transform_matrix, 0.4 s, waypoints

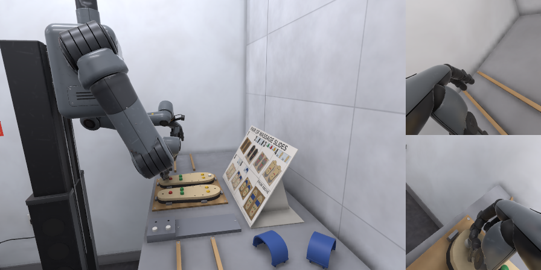R 256 198 39, 0 4 -100, -12 99 4, 0, tips 16 41 106, 24 48 108, 6 44 64, -14 42 57. L 359 400 159, -1 0 -100, -47 -88 0, 96, tips 16 13 122, 29 -106 123, 6 -107 125, -13 -40 67. Base. Camera 174 -812 479, 26 94 -23, 96 -27 -3
right matrix: -0.992 -0.123 -0.004 0.256 -0.123 0.991 0.044 0.198 -0.001 0.044 -0.999 0.039; gripper: 0.000; thumb: 0.016 0.041 0.106; index: 0.024 0.048 0.108; middle: 0.006 0.044 0.064; ring: -0.014 0.042 0.057
left matrix: 0.880 -0.474 -0.013 0.359 -0.474 -0.880 0.002 0.400 -0.012 0.004 -1.000 0.159; gripper: 0.096; thumb: 0.016 0.013 0.122; index: 0.029 -0.106 0.123; middle: 0.006 -0.107 0.125; ring: -0.013 -0.040 0.067
base: 0.000 0.000 0.000

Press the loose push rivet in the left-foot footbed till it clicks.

right matrix: -0.994 -0.110 -0.004 0.256 -0.110 0.993 0.042 0.193 -0.001 0.043 -0.999 0.053; thumb: 0.018 0.040 0.106; index: 0.025 0.051 0.106; middle: 0.006 0.045 0.068; ring: -0.014 0.042 0.060
left matrix: 0.880 -0.474 -0.013 0.359 -0.474 -0.880 0.002 0.401 -0.012 0.004 -1.000 0.159; index: 0.030 -0.107 0.123; middle: 0.006 -0.107 0.124
